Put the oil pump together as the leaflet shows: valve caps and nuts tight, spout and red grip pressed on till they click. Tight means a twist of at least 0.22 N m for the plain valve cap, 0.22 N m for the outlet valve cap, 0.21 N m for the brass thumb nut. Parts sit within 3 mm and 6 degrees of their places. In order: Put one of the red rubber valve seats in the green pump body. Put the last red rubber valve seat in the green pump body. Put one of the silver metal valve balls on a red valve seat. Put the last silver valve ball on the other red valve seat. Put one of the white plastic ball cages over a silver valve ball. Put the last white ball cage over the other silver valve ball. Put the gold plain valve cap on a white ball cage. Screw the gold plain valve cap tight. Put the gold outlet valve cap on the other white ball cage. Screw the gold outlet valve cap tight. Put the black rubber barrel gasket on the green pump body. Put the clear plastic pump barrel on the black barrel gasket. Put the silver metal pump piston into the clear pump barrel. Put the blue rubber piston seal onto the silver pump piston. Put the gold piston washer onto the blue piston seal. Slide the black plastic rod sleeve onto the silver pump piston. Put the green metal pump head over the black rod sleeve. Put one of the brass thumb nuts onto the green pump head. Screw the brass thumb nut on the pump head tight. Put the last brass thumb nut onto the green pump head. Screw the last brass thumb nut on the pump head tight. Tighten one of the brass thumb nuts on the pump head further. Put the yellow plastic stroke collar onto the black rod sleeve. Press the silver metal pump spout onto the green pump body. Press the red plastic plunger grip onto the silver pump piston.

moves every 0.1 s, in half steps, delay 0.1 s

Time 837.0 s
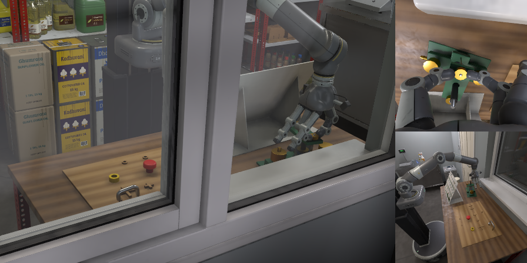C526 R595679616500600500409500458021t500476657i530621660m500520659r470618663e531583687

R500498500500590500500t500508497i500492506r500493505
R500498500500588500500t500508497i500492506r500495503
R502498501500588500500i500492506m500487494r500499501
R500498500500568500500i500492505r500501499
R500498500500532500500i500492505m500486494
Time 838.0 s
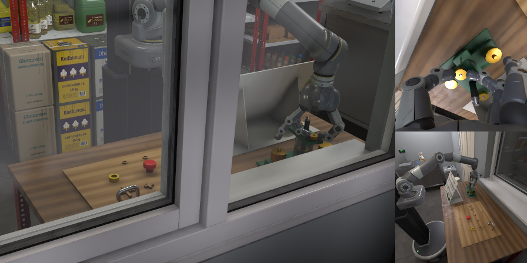C526 R595679616500600500409500541020t500477657i530599675m500520660r470602674e535584690

R500500500500512500500t500498500m500501500
R500500500500460500500t500497500m500502500
R500500500500424500500t500497500m500503500
R499500497500412500500i500502499
R500500500500410500500t500498500i500503498m500502499r500502499
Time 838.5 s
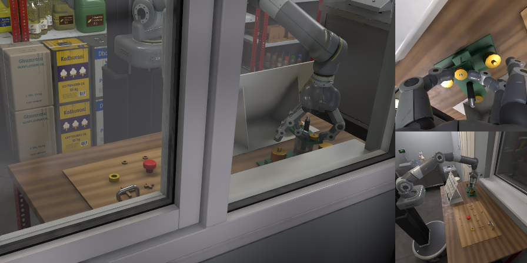C526 R595679616500600500400500504028t500473657i530605671m500524660r470603673e533583689

R500500500500410500500t500499500
R500500500500412500500i500510494m500501500r500511492
R500500500500412500500i500513491r500509494
R498500499500432500500i500513490r500514489
R500500500500468500500i500506495r500513490
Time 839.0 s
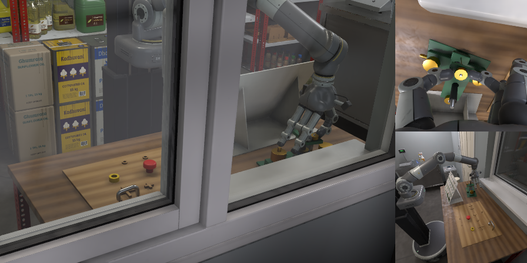C526 R595679616500600500428500431030t500472657i530617663m500525660r470612668e530583686

R500500500i500507494r500508494
Rr500505496
Rr500505495
R498500499500490500500t500505501i500503497m500495500r500505495
R500500500500470500500
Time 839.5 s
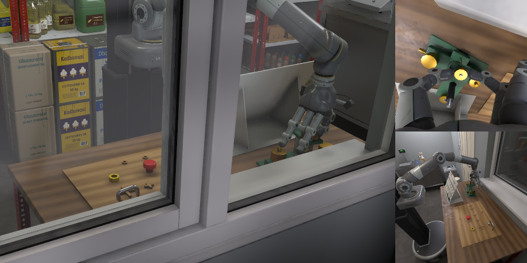C526 R595679616500600500432500426029t500473658i530623658m500525660r470620661e530583685

R500500500500488500500t500505500m500495500
R498500499500540500500t500499499m500499499
R498500499500576500500t500502498i500501499m500494497r500503497
R500500500500588500500t500506496i500497502m500489494r500499500
R500500500500590500500t500509496i500493505m500486493r500496503
